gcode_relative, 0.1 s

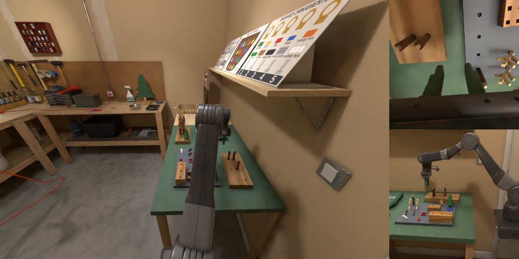R 704 -204 165, 8 0 -100, 1 100 0, 34. Base. Camera -76 -3 693, 88 -2 -47, -2 -100 0

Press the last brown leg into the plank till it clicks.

G91 G1 X18.5 Y13.5 Z-4.1 A-0.2 B-0.8 C0.2 S33.8
